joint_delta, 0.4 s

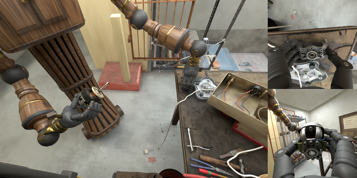R joints -8 -3 83 111 -90 -12, 393 -2 966, 10 92 39, 99 -7 -8, 58, tips 0 -39 144, 23 37 146, 0 37 147, -23 37 147. L joints 15 32 63 -149 81 112, 501 525 760, 1 0 -100, -59 81 0, 77, tips 0 49 145, 23 -47 147, 0 -46 147, -23 -43 147. Torso joints 842. Camera 746 -14 1370, -53 33 -78, 61 79 -8

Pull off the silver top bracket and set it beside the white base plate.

R499499504500501502485t500529493i500482497m500481497r500481497 L499498499497501501526t500510500i500486500m500484500r500481500
